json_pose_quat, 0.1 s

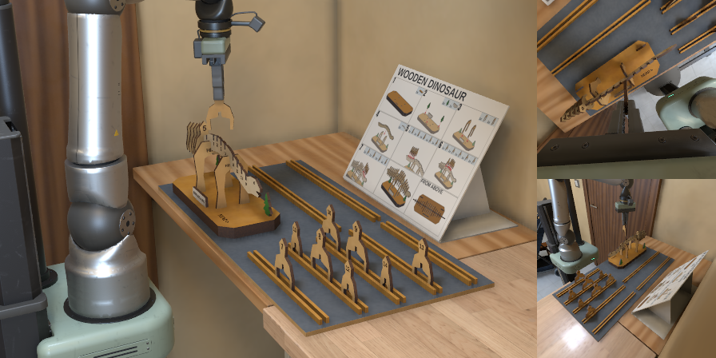R 363 239 282, 0 0 -100, -47 -88 0, 5. Base. Camera -283 -1441 750, 38 86 -34, 91 -42 -3
{"arm": {"position": [0.363, 0.239, 0.282], "rotation": [0.001, 0.970, -0.244, 0.000], "gripper": 0.005}, "base": [0.000, 0.000, 0.000]}

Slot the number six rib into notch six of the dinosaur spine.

{"arm": {"position": [0.368, 0.278, 0.278], "rotation": [-0.004, 0.986, -0.164, -0.001], "gripper": 0.000}}
